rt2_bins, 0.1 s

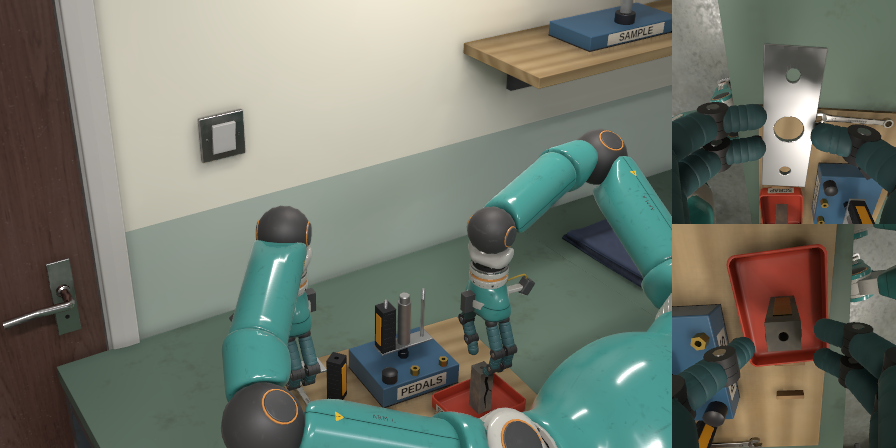R 330 -31 990, -1 0 -100, -97 24 1, 41, tips 0 -29 145, 12 28 147, -12 29 146. L 408 307 1083, 0 1 -100, 97 -26 0, 27, tips 0 26 130, 12 -19 132, -12 -19 131. Base. Camera -500 986 1962, 67 -57 -49, -65 -76 -1

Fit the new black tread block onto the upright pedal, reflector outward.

0 131 131 147 128 128 124 172 128 128 128 128 128 128 128 128 128 128 128 128 128 128 128 229 128 128 128 128 128 128 128 128 128 128 128 128
